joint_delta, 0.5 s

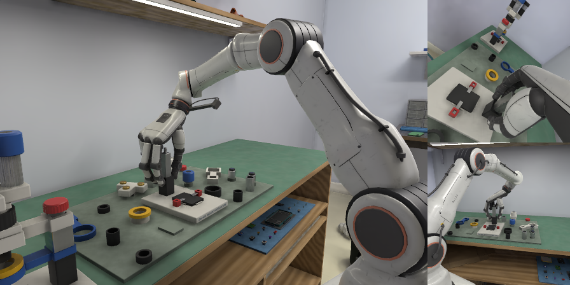R joints 2 36 70 0 107 -149, 644 95 82, 0 -1 -100, -30 95 -1, 39, tips 21 36 176, 33 97 178, 9 97 177, -14 58 92, -30 55 84. Torso joints 328. Base. Camera -117 462 359, 80 -56 -21, -57 -82 1

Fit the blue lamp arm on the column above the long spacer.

R500486430450600495501t500500500i500500500m500500500r500500501l501500501
